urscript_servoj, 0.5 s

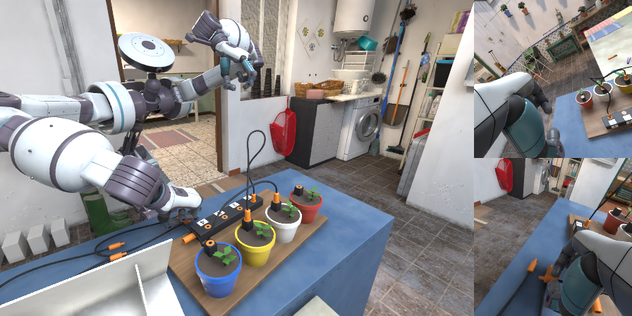R joints -31 119 54 84 143 -67 -59, 733 -384 20, -25 9 -96, 37 93 -1, 0, tips 24 43 133, 28 69 135, 9 55 80. L joints 154 26 -83 106 72 -93 79, 718 -58 359, 18 0 -98, -98 0 -18, 16, tips 24 -32 133, 26 -84 136, 9 -54 93. Torso joints 283. Base. Camera 1166 -744 455, -51 76 -39, 83 56 0
servoj([-0.5440, 2.0771, 0.9425, 1.4589, 2.5029, -1.1659, -1.0331]) # right
rq_move(255) # right
set_thumb([0.024, 0.043, 0.133]) # right
set_index([0.028, 0.069, 0.135]) # right
set_middle([0.009, 0.055, 0.080]) # right
servoj([2.6822, 0.4544, -1.4510, 1.8545, 1.2633, -1.6217, 1.3716]) # left
rq_move(220) # left
set_thumb([0.024, -0.032, 0.133]) # left
set_index([0.026, -0.084, 0.136]) # left
set_middle([0.009, -0.054, 0.093]) # left
set_torso([0.283])
set_base([0.000, 0.000, 0.0000])

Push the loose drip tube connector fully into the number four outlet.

servoj([-0.3559, 1.9697, 0.9317, 1.6991, 2.2126, -0.9294, -0.9792]) # right
rq_move(254) # right
set_thumb([0.025, 0.052, 0.128]) # right
set_index([0.029, 0.060, 0.131]) # right
set_middle([0.009, 0.055, 0.079]) # right
servoj([2.6813, 0.4540, -1.4517, 1.8529, 1.2628, -1.6208, 1.3707]) # left
set_thumb([0.024, -0.032, 0.134]) # left
set_index([0.025, -0.084, 0.135]) # left
